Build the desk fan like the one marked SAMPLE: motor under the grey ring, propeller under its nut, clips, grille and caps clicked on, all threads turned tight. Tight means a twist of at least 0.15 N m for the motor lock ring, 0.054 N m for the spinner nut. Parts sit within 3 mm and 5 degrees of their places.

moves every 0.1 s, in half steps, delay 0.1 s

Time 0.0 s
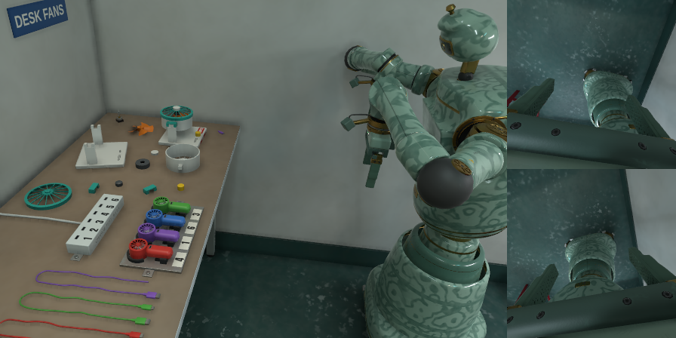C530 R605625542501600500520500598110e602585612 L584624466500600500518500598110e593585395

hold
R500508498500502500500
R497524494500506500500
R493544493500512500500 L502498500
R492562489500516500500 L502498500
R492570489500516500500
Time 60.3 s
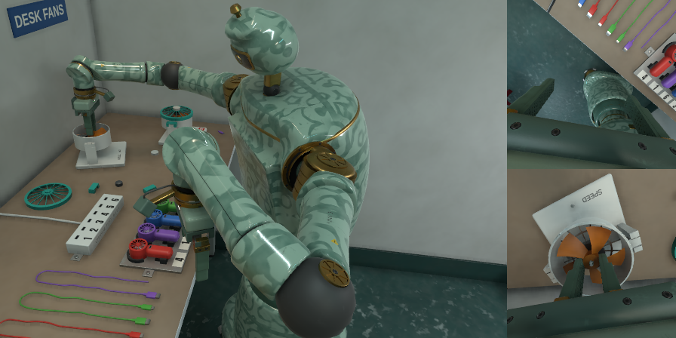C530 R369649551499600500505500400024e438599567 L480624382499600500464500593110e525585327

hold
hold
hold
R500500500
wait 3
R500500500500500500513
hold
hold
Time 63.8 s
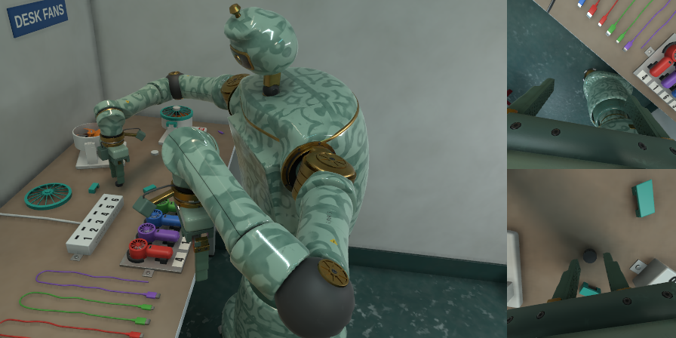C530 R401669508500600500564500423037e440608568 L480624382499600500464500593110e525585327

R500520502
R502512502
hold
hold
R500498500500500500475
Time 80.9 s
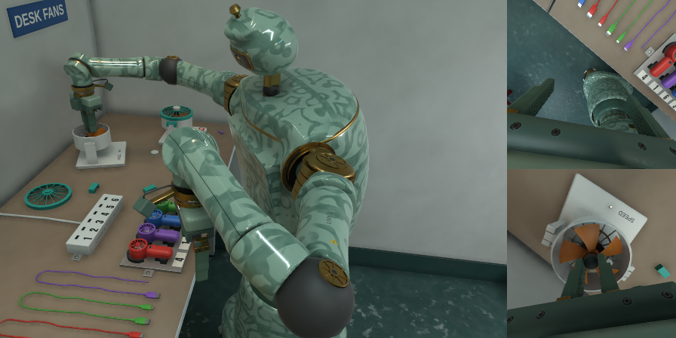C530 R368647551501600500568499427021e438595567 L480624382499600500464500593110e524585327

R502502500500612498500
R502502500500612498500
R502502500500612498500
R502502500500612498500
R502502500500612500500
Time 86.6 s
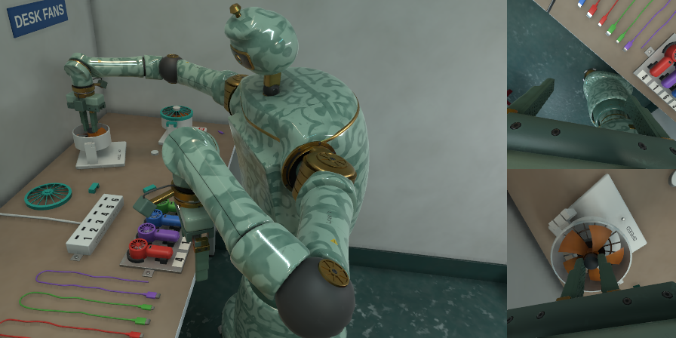C530 R368647551501600499596499472021e438593567 L480624382499600500464500593110e525584327

R502504500500608500500
R502504500500608500500
R502504500500608498500
R502504500500610498500
R502504500500608498500
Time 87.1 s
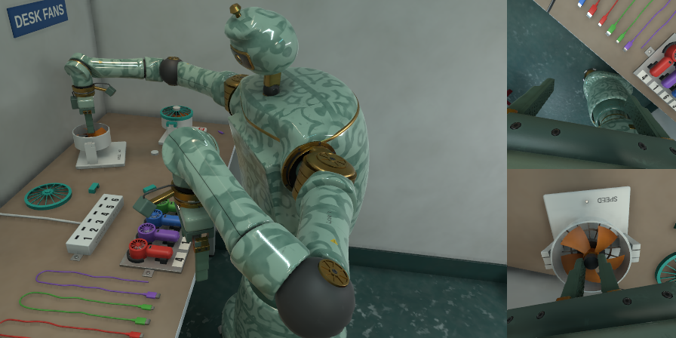C530 R368647551501600500528499404021e438595567 L480624382499600500464500593110e525585327

R502504500500608498500
R502504500500608498500
R502504500500610498500
R502504500500610498500
R502504500500608498500
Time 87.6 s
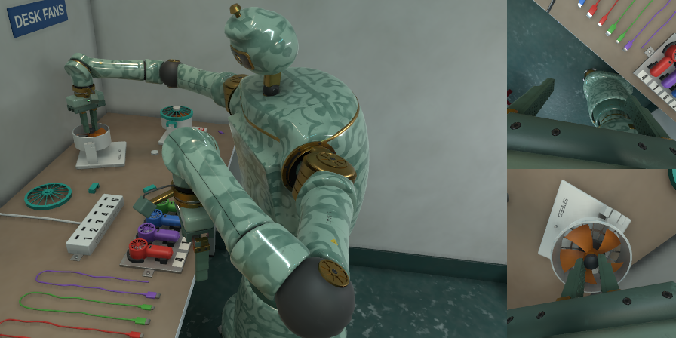C530 R368647551501600500426500432021e438598567 L480624382499600500464500593110e525585327

R502504500500608498500
R502504500500604498500
R502504500500578498500
R502504500500552498500
R502504500500542498500
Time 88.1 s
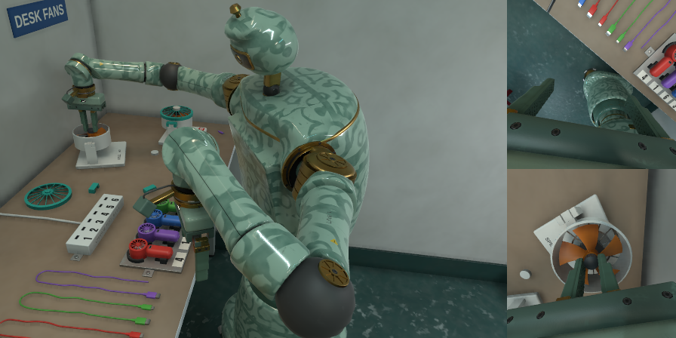C530 R368647551501600500400501507021e438599567 L480624382499600500464500593110e525585327

R502504500500538498500
R502504500500536498500
R502504500500538498500
R502504500500538500500
R502504500500538500500
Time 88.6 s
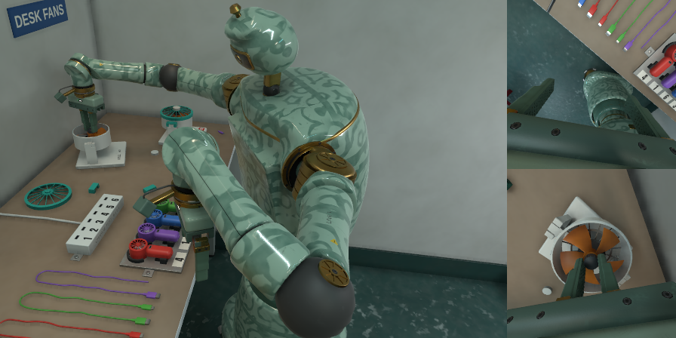C530 R368647551501600500411501546021e438600566 L480624382499600500464500593110e525585327

R502504500500536498500
R502504500500536498500
R502504500500538498500
R502504500498536498500
R502504500498528498500
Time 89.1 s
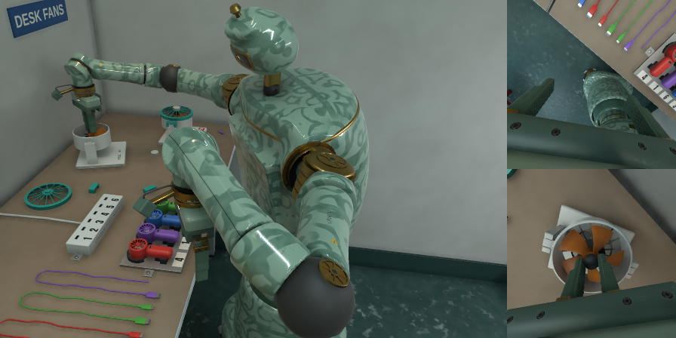C530 R368647551501600500429500571021e437601566 L480624382499600500464500593110e525585327

R502504500500518498500
R502504500500512498500
R500500500500500500500
hold
hold
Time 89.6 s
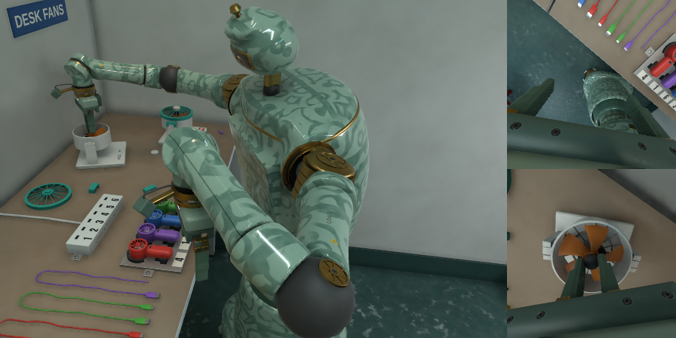C530 R368647551501600500440501580021e437601566 L480624382499600500464500593110e525585327

hold
hold
R500500500500498500514
hold
hold
hold
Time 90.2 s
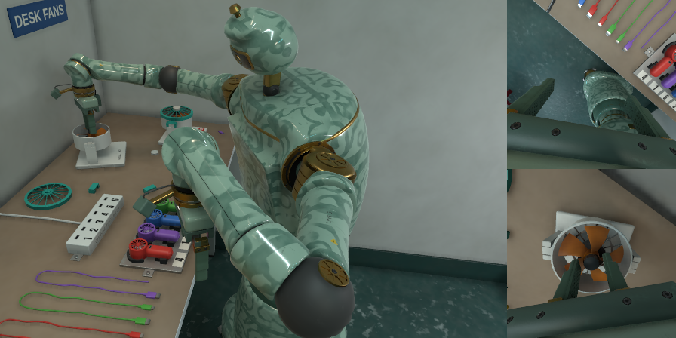C530 R368647551501600500439501580035e437601566 L480624382499600500464500593110e525584327

R502498502
R502484500
R504464499500498500500
R518456485500486500503
R543466466500466500505
R566482448500448500500
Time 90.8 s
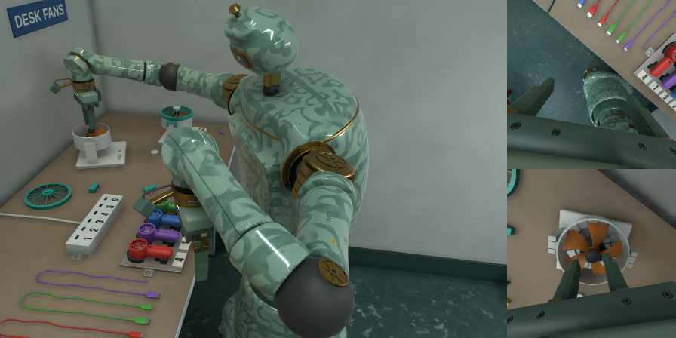C530 R370641550501600500436501577038e438599567 L480624382499600500464500593110e525584327

R580498436500434500500
R589508428500426500500
R594516423500424500505
R592520423498426498500
R592526423498424498500
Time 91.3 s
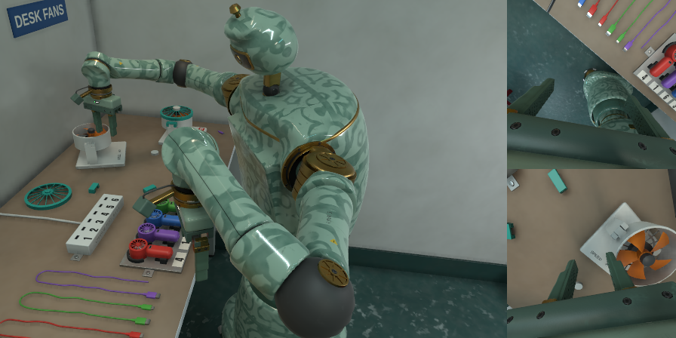C530 R392641531500600501402499522045e447599576 L480624382500600500464500593110e525585327

R593530425498424498500
R591532426500426498505
R589538426500428498500
R587544428498430498500
R576544436498436498500
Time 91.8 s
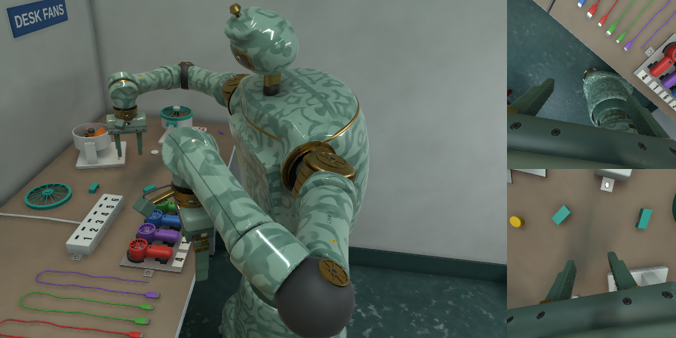C530 R416650511500600501410500456050e446602575 L480624382499600500464500593110e524584327

R564544446498446500500
R546542462498462500500
R529536477498478498500
R514524489498490498500
R506510497500496500500
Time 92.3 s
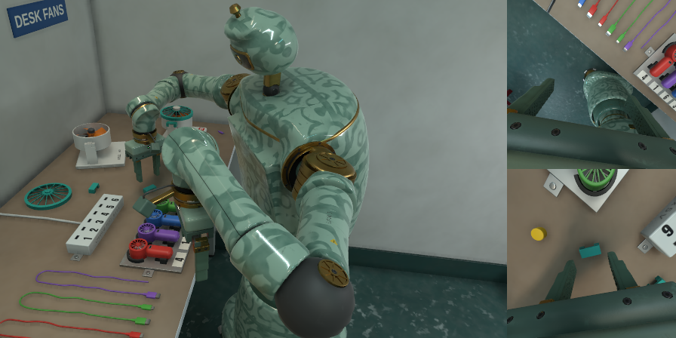C530 R428661501500600500432500427050e443608571 L480624382499600500464500593110e525584327

R502502500
hold
hold
R498510502
R497526507500502500500
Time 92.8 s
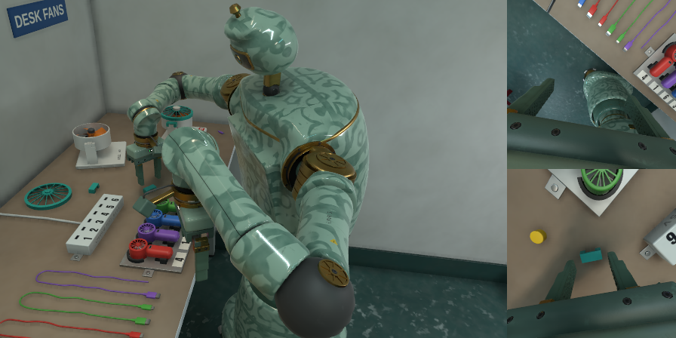C530 R429662500500600500433500426050e443608570 L480624382499600500464500593110e525584327

R497534507498504500500
R497532507
R499528504
R500526502
R500518500
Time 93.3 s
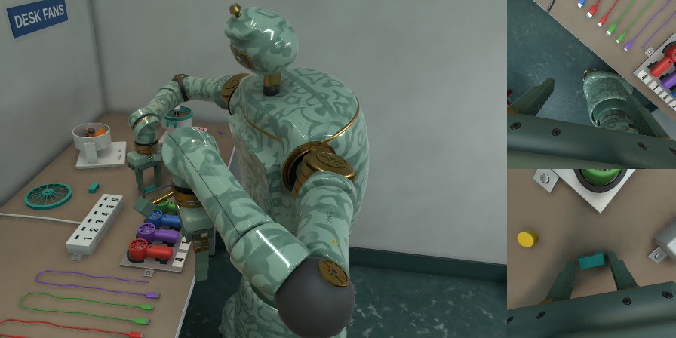C530 R428670502500600500432500427050e445611572 L480624382499600500464500593110e525585327

hold
hold
R500498500500500500479
hold
hold
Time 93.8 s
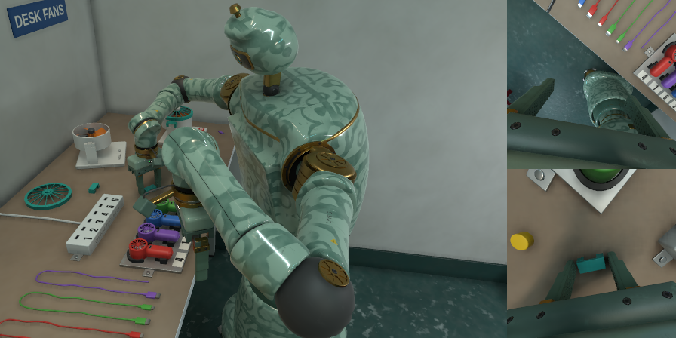C530 R428672502500600500432500427038e445612571 L480624382499600500464500593110e525584327

hold
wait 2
R500476502
R493450505500504500500
R467434520500512500500
R439430537502518498500
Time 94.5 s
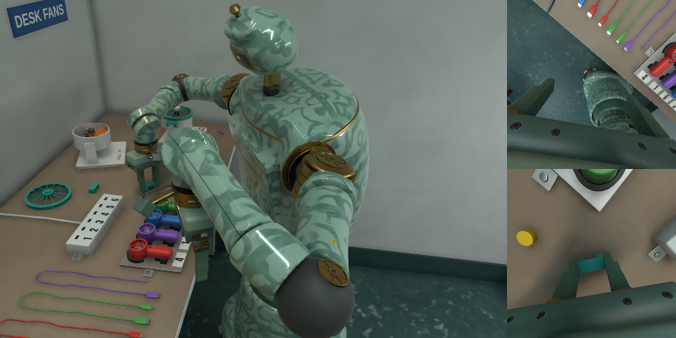C530 R426665503500600500430499429038e445608573 L480624382499600500464500593110e525584327

R417434549502524498500
R406440555500528500500
R400448558500530502500
R399454560502532502500
R397460560502532502500
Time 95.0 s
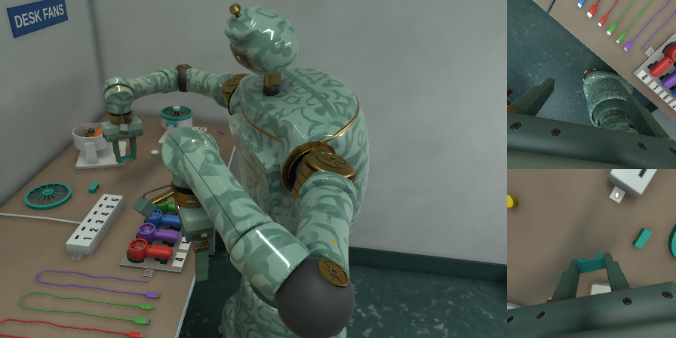C530 R403650516501600499415500447038e445601573 L480624382499600500464500593110e525585327

R395464561502532502500
R402472557500530502500
R408478552500528502500
R430492540502522502500
R454504526502514502500
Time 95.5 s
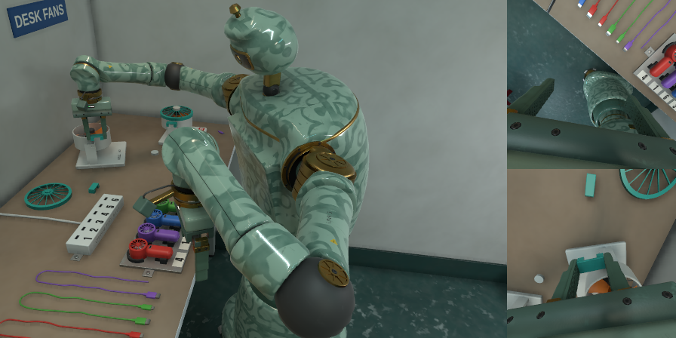C530 R379642530501600498404501471038e439599568 L480624382499600500464500593110e525584327

R478506514
R493504505
R500502500502500502500
hold
hold
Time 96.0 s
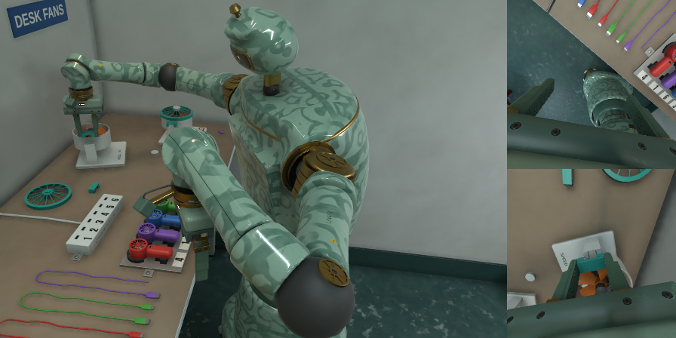C530 R373643533500600500403500477038e436599565 L480624382499600500464500593110e525584327

R498516500
R496532501502498500500
R498534500
R500526500
R502522500e500502502
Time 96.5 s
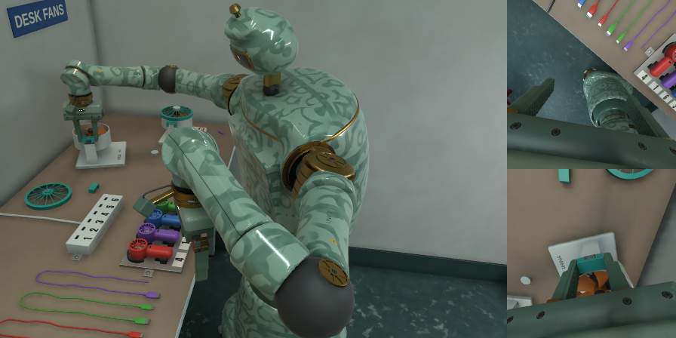C530 R372649533500600501403501476038e436602564 L480624382499600500464500593110e525585327

R502518500
R500512500
hold
R500504500500500498500
hold
